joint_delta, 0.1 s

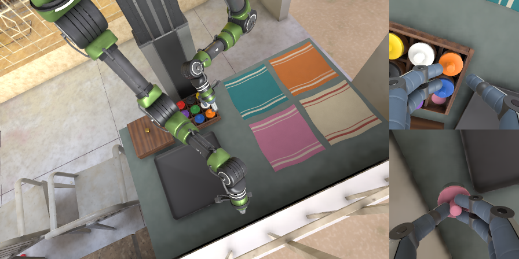R joints -21 32 61 -24 -61 -140, 687 -26 121, 0 0 -100, -98 22 0, 4, tips 0 -12 145, 12 9 146, -12 8 146. L joints -64 -28 129 -39 -90 -108, 240 54 117, 0 0 -100, 98 21 0, 30, tips 0 24 145, 12 -23 146, -12 -23 147. Torso joints 720. Base. Camera 771 -46 1081, -43 -2 -90, 40 90 -20

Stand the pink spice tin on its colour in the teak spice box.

R473411652481418520496t500512495i500489495m500490496 L587478549515516435501t500500500i500500500m500499500 B500500500
